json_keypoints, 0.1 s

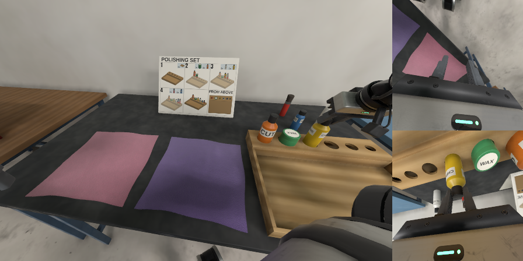R 263 -572 152, 45 -32 -84, 58 81 0, 25. L 349 230 201, 0 0 -100, 0 100 0, 44. Base. Head -24 39. Camera 118 -35 397, 71 -32 -63, -41 -91 0
{"right": {"points": [209.0, -533.7, 252.6, 249.9, -589.8, 152.3, 275.9, -553.4, 152.5]}, "left": {"points": [349.7, 229.7, 321.3, 349.6, 261.9, 201.3, 349.4, 197.9, 201.2]}, "base": [0.0, 0.0, 0.000], "head": [-0.425, 0.682]}

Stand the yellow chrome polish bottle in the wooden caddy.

{"right": {"points": [208.9, -533.6, 248.6, 257.1, -579.8, 148.3, 268.7, -563.4, 148.4]}, "left": {"points": [349.6, 229.8, 321.2, 349.5, 262.0, 201.3, 349.3, 198.0, 201.2]}, "base": [-0.2, 0.0, 0.000], "head": [-0.423, 0.681]}
